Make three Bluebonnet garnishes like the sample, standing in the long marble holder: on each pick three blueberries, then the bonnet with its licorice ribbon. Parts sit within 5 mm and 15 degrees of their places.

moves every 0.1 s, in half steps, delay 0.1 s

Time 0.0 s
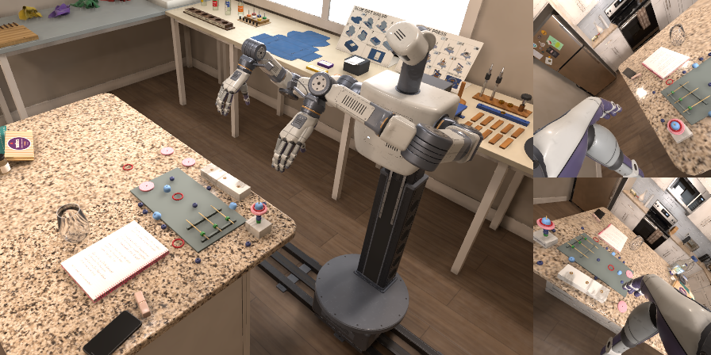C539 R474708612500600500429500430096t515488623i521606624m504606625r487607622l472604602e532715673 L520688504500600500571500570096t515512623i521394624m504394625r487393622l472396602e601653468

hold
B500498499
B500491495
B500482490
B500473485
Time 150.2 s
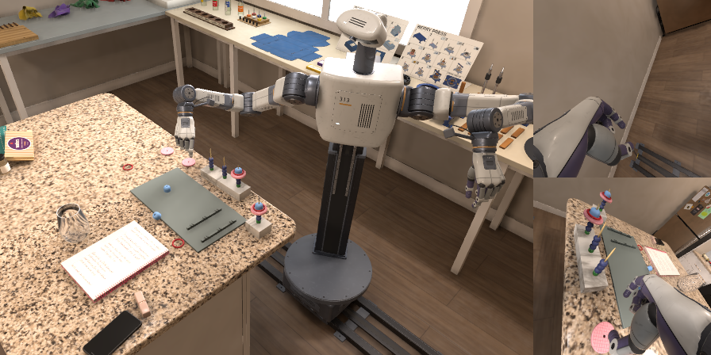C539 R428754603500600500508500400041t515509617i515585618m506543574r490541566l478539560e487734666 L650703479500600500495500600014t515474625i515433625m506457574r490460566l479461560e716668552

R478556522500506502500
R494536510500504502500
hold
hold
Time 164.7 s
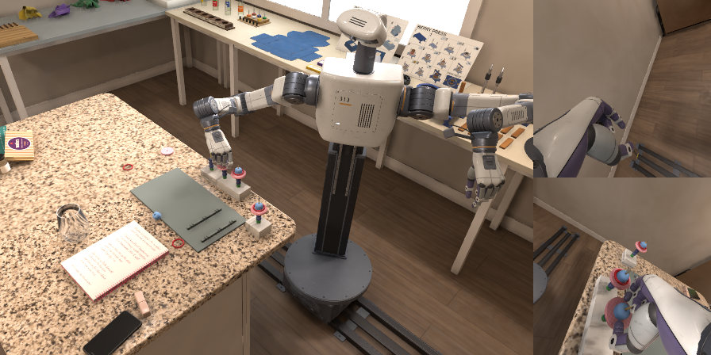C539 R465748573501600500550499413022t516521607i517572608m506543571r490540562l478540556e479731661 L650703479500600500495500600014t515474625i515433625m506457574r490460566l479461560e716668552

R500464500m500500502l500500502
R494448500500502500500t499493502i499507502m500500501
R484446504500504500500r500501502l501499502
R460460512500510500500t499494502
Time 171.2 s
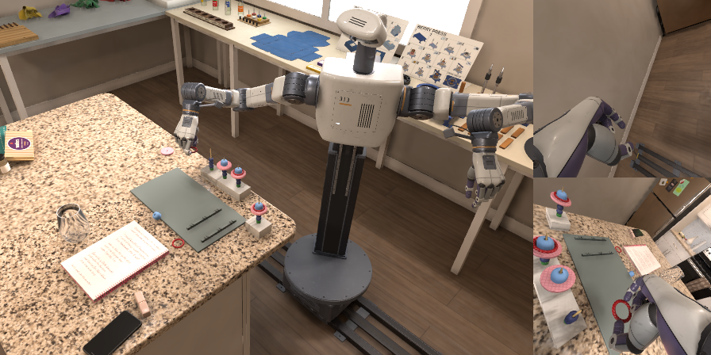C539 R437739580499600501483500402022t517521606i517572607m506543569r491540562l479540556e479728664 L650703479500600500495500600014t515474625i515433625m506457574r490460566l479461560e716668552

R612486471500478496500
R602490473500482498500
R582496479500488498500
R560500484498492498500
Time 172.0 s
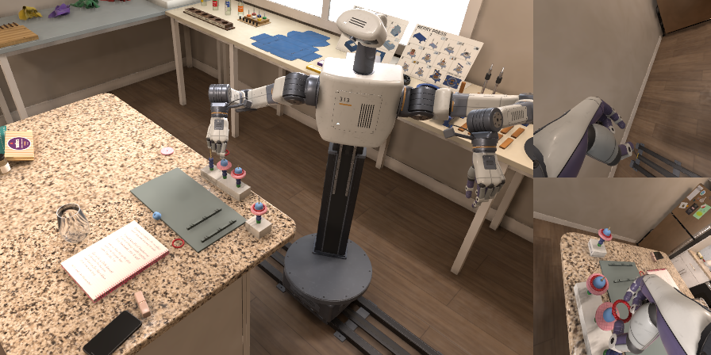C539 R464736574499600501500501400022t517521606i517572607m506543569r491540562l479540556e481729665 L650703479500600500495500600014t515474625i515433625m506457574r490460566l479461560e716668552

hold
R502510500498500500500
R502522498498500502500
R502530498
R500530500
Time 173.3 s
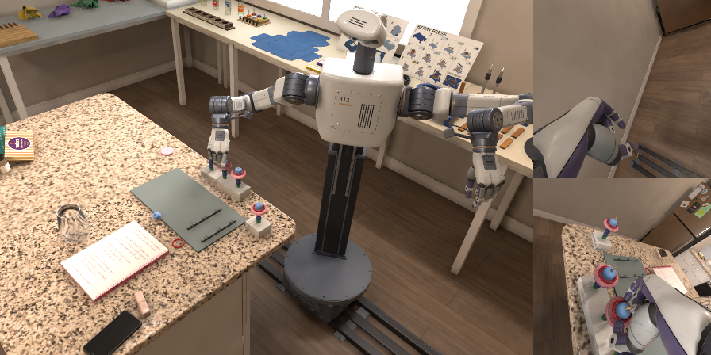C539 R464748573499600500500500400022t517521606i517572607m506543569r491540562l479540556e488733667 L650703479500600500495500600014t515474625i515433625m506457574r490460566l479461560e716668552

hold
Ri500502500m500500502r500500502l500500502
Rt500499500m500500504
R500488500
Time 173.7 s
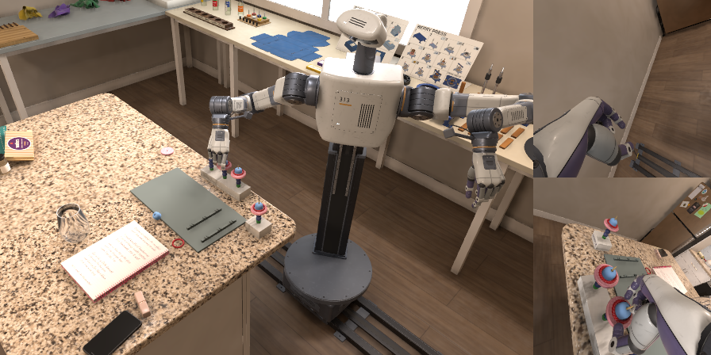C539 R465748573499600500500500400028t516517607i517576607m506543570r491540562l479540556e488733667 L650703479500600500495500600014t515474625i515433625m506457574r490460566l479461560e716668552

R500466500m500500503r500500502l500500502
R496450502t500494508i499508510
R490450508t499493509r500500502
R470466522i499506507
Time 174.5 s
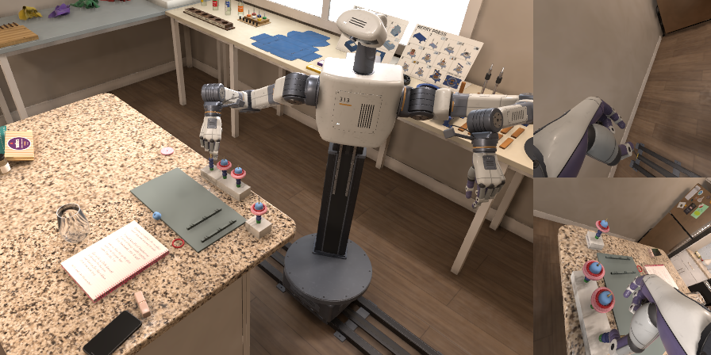C539 R455739580499600499500499400040t515509616i515585618m506543574r491540566l479539559e485731667 L650703479500600500495500600014t515474625i515433625m506457574r490460566l479461560e716668552

R408522573502498500500e504488510
R410524571
R410526573502498500500
R410528571
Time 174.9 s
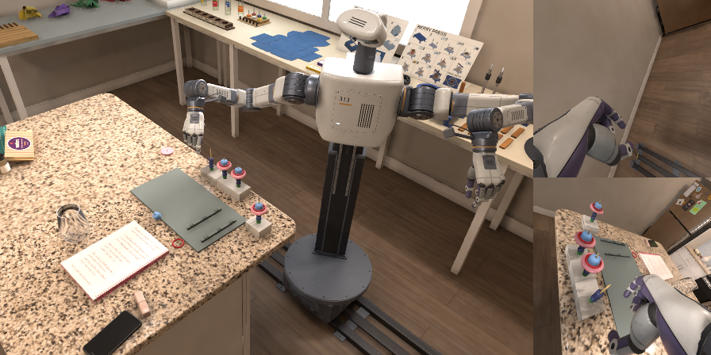C539 R437743594499600500501500400041t515508617i515585618m506543574r491540566l479539559e487730669 L650703479500600500495500600014t515474625i515433625m506457574r490460566l479461560e716668552

R410530571500498500500
R412532571
R412536571
R414540569
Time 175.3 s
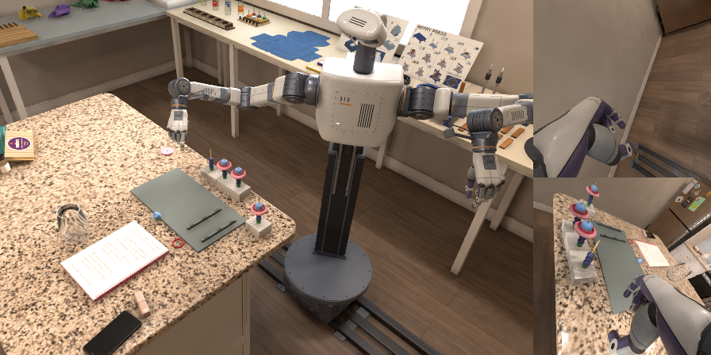C539 R420748608500600499502499400041t515508617i515585618m506543574r491540566l479539559e483728668 L650703479500600500495500600014t515474625i515433625m506457574r490460566l479461560e716668552

R416544567502498502500
R424548562
R434554556
R452552542502500500500
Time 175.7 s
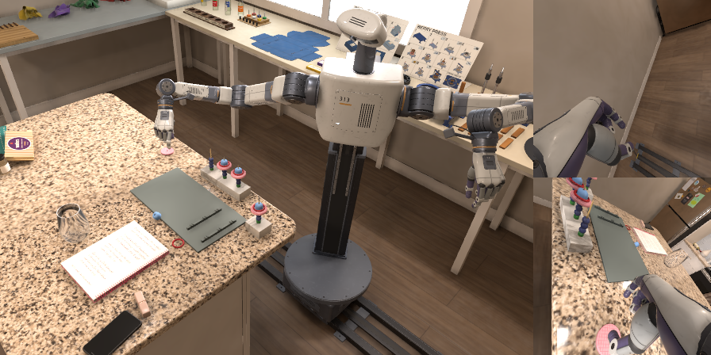C539 R404757621500600499503499400041t515508617i515585618m506543574r491540566l479539559e476724664 L650703479500600500495500600014t515474625i515433625m506457574r490460566l479461560e716668552

R472544526
R488530512
hold
hold
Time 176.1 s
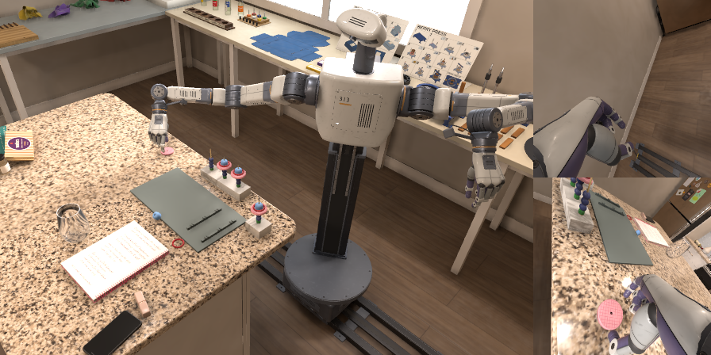C539 R397766627501600500503500400041t515508617i515585618m506543574r491540566l479539559e472723660 L650703479500600500495500600014t515474625i515433625m506457574r490460566l479461560e716668552

hold
hold
R506512500500502500500
R512524502500506500500
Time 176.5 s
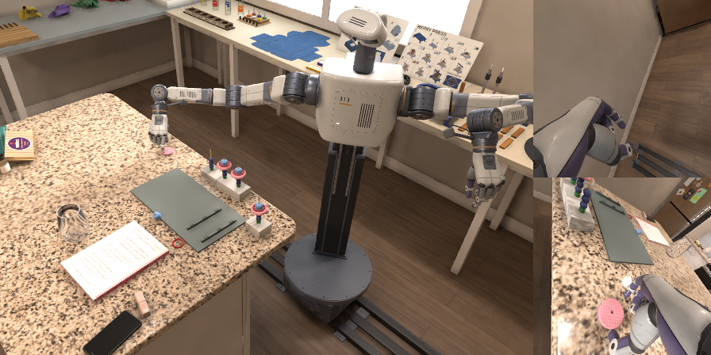C539 R397766627500600500503500400041t515508617i515585618m506543574r491540566l479539559e472723660 L650703479500600500495500600014t515474625i515433625m506457574r490460566l479461560e716668552

R512528502
R506524502t500502497i500498497
R500518498t500504500i500496500m500500499r499500499
R500516500t500502497i500497495m499500500r499500500
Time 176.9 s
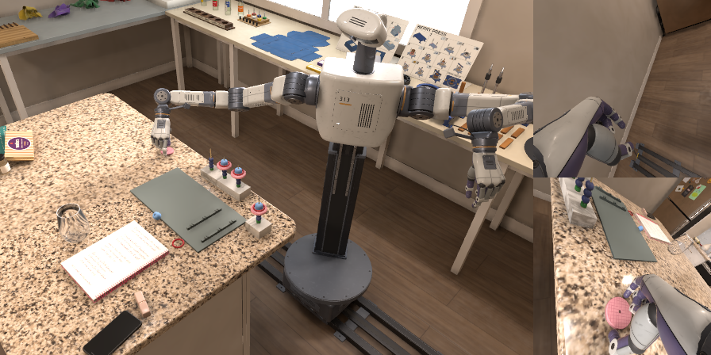C539 R399771628500600500500500400039t515510616i515584616m506543574r491540566l479539559e474726661 L650703479500600500495500600014t515474625i515433625m506457574r490460566l479461560e716668552

R500512500t500501500i500499500
R500512500t500505499i501497499m500500498r500500499l500500499
R500512500t501507499i501495500m501500497r500500497l501500497
Rm501500497
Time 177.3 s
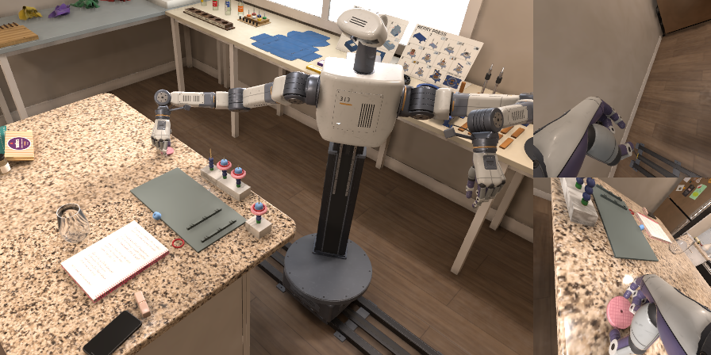C539 R399772628500600501500501400037t515510614i515580615m506543573r490540565l478540558e474726660 L650703479500600500495500600014t515474625i515433625m506457574r490460566l479461560e716668552

Rt501506499i500497499m500500497r500500497l501501498
Ri500498499m500500497r500500497l500500498
R498510502t500504500m500500497l500500498
R498510502t500504499i500498499m500500497r500500497l500500498
Rt500504499i500498499m500500497r500501497l500501498
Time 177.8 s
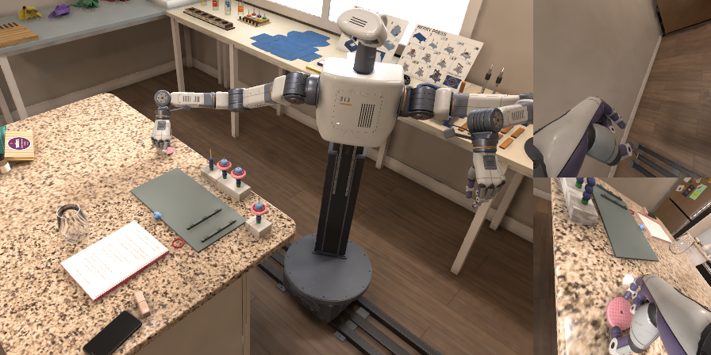C539 R399772627500600500500500400032t515514612i516578613m506543568r490540561l479540555e474726660 L650703479500600500495500600014t515474625i515433625m506457574r490460566l479461560e716668552

hold
R500508500i500497499m500500497r500501498l500501498
hold
hold
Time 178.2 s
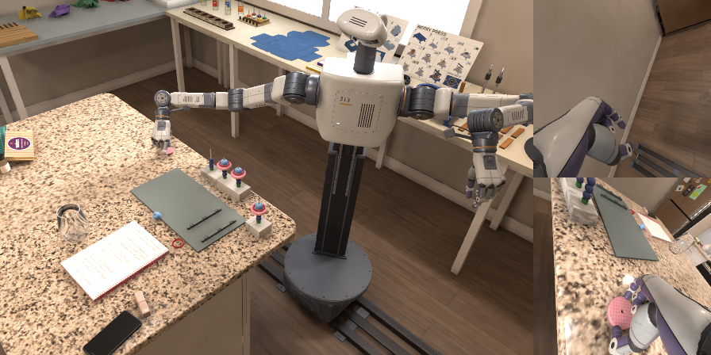C539 R399773627500600500500500400031t515515611i515577612m506544564r490541557l478541552e474726660 L650703479500600500495500600014t515474625i515433625m506457574r490460566l479461560e716668552

Rt500504499m500501499r500501499l500501499
hold
R498504500e500494506
R500500502i500498499m500501500r500502499e500494506
R500488502
R500474500
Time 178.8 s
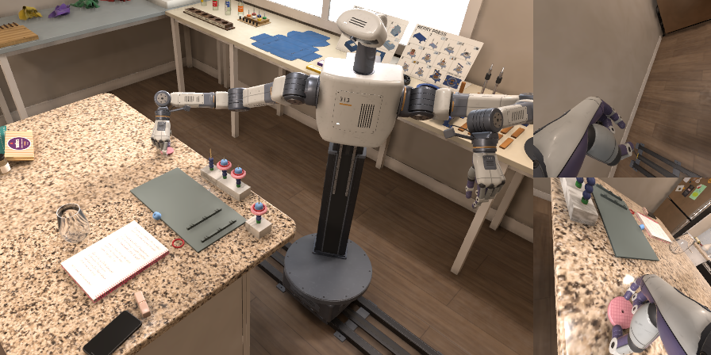C539 R399773627500600500500500400030t515516611i515577611m506545563r490542556l478542551e474726661 L650703479500600500495500600014t515474625i515433625m506457574r490460566l479461560e716668552

R506452494
R518436486
R538422470
R554420456
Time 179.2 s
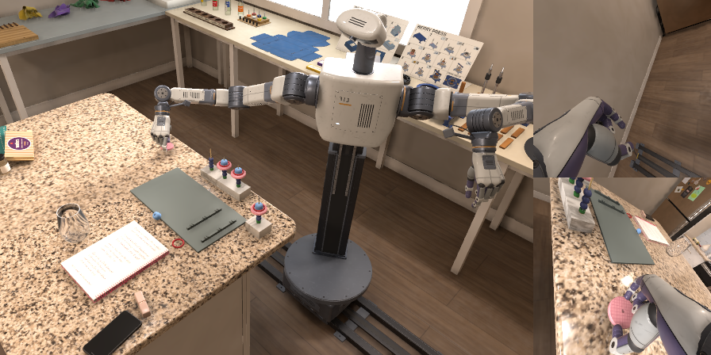C539 R400765627500600500500500400030t515516611i516577611m506545563r490543556l478542551e475724663 L650703479500600500495500600014t515474625i515433625m506457574r490460566l479461560e716668552

R568424444t501502499
R576434438
R582442433e530508520
R584450431
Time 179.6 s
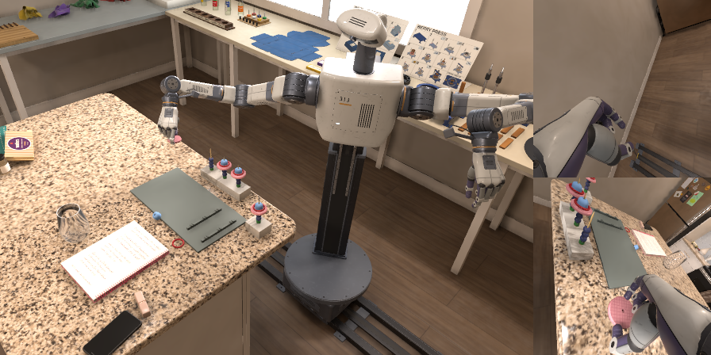C539 R412750617499600500500500400030t515516610i516577611m506545563r490543556l478542551e481726667 L650703479500600500495500600014t515474625i515433625m506457574r490460566l479461560e716668552

R584454431t500502500
R586458429
R588464427
R590470427498502498500
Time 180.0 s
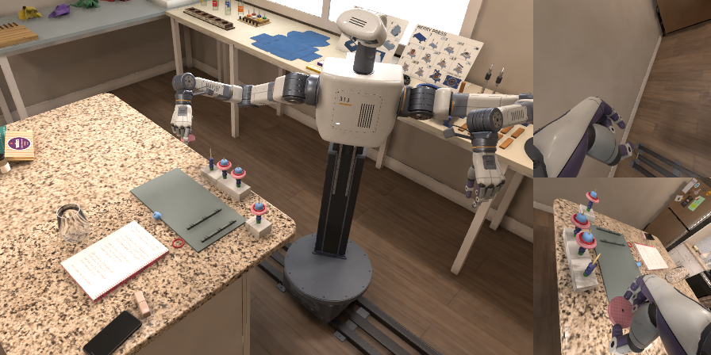C539 R429741604499600501500501400030t515516610i516577611m506545563r490543556l478542551e485727670 L650703479500600500495500600014t515474625i515433625m506457574r490460566l479461560e716668552

R584476431
R574484440
R554492454
R538500468e498498500
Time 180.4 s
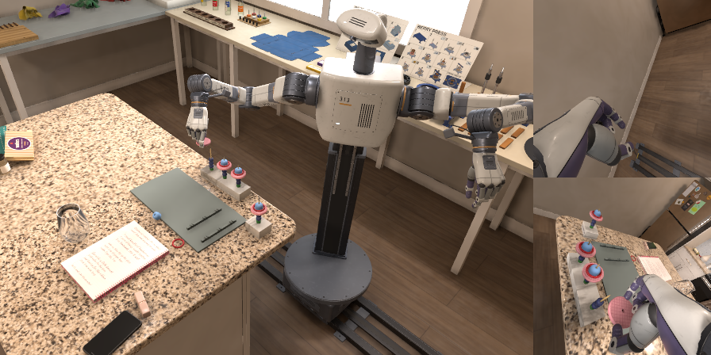C539 R445736590500600500499500400029t515517610i516577611m506545563r490543556l478542551e486729669 L650703479500600500495500600014t515474625i515433625m506457574r490460566l479461560e716668552

R518502482
hold
R500500500
hold
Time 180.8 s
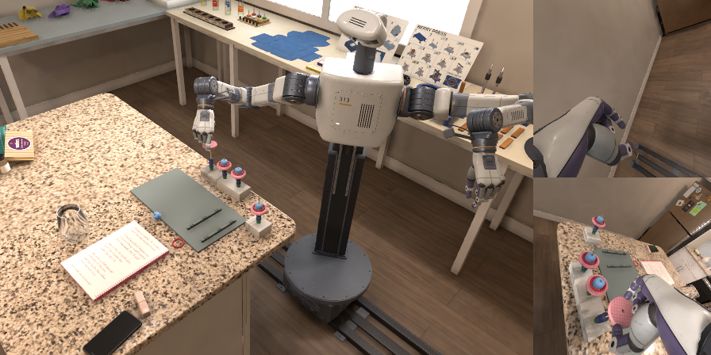C539 R450736586500600500499500400029t515517610i516577611m506545563r490543556l478542551e485728669 L650703479500600500495500600014t515474625i515433625m506457574r490460566l479461560e716668552

hold
R502506500502500504500
R502512498502500508500
R504520498504500508500
R502524498
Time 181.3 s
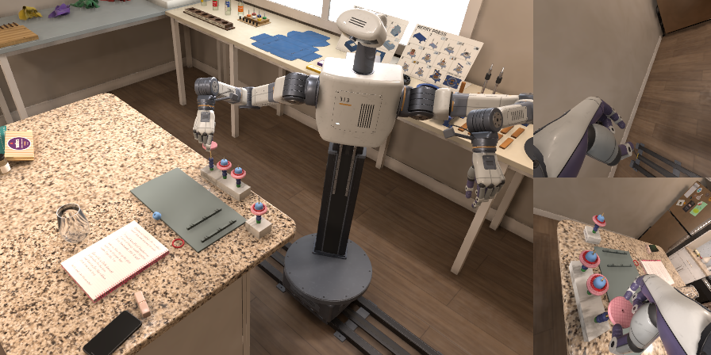C539 R451737586498600501499501400029t515517610i516577611m506545563r490543556l478542551e486729669 L650703479500600500495500600014t515474625i515433625m506457574r490460566l479461560e716668552

R502530500
R500532500
R500534500
R500536500t499502499
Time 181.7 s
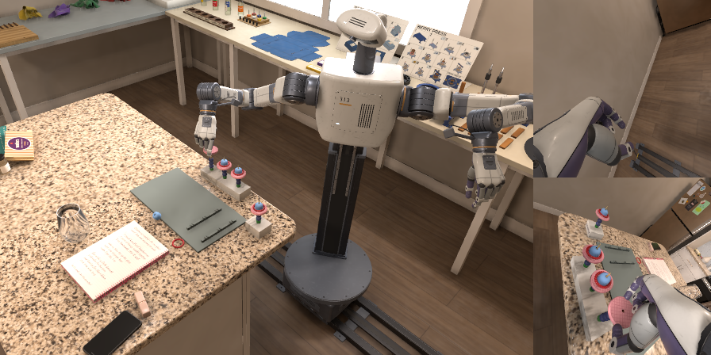C539 R451742586496600502499502400029t515517610i516577611m506545563r490543556l478542551e488730670 L650703479500600500495500600014t515474625i515433625m506457574r490460566l479461560e716668552

R500534500
R500528500t500501500
R500518500i500499500
R500510500t501499502i500501502
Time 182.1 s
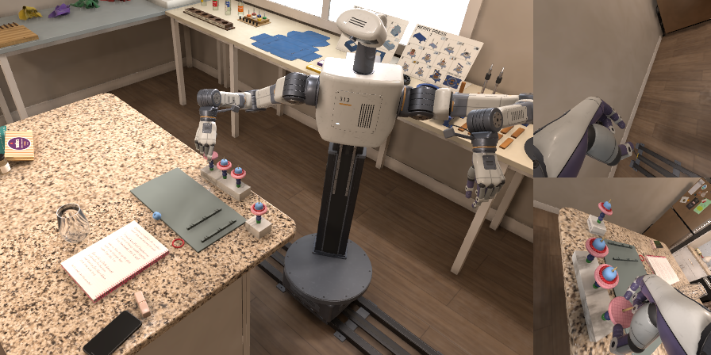C539 R451748586496600502499502400029t515517610i516577611m506545563r490543556l478542551e491732670 L650703479500600500495500600014t515474625i515433625m506457574r490460566l479461560e716668552

Rt500497505i500503506
R500502500t499496507i500503506
Rt500497505i500503504m500500501
Rt501497502i500503501m500499505r500499502l500500503
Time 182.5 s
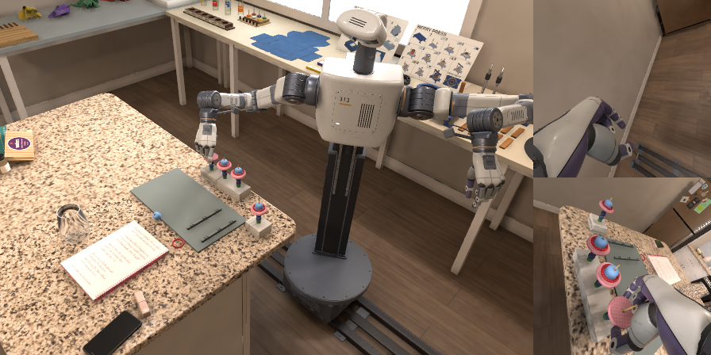C539 R451750586496600502499502400034t515514615i515580616m506545563r490543556l478542551e492733671 L650703479500600500495500600014t515474625i515433625m506457574r490460566l479461560e716668552

Rt501497500i500503500m500498507r500498506l500499504
R500486500t500497500i500503500m500499508r500498504l501497506
R500464500r500498506l501498503
R502440498500498500500i500502500m500500504r500499505l500500502
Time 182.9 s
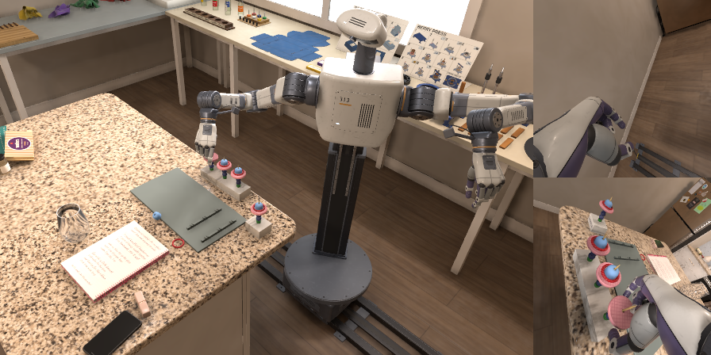C539 R451749586496600502499502400039t516510617i515583618m506543570r490541560l478541555e492733671 L650703479500600500495500600014t515474625i515433625m506457574r490460566l479461560e716668552

R508426494500496500500l500500502
R520418482500494500500
R538418464500490498500r500500501
R556422448500484498500l501500501
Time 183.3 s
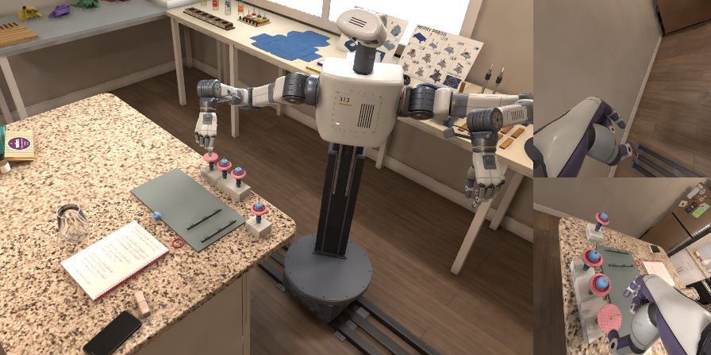C539 R452736585496600501501501400040t515509617i515585618m506543574r490540565l478540558e485729669 L650703479500600500495500600014t515474625i515433625m506457574r490460566l479461560e716668552

R564426440500482496500
R568432438500480496500l500499501e428452456
R570434436498478496500l500499501e428444452
R570438436498478496500
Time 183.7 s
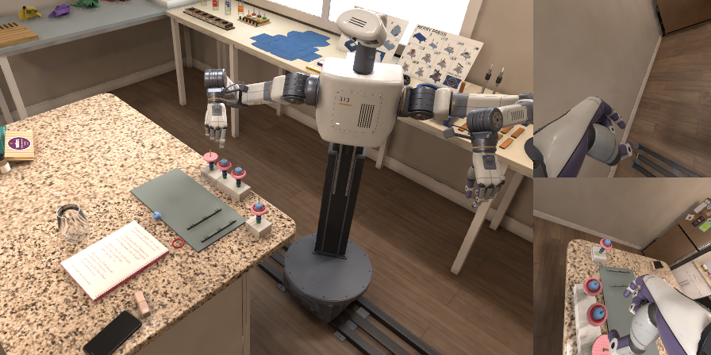C539 R464721574497600501512501401040t515509617i515585618m506543574r490540566l479539559e472721661 L650703479500600500495500600014t515474625i515433625m506457574r490460566l479461560e716668552

R572440434498480496500
R568444436500482496500
R564450440500486498500
R552460452500490498500
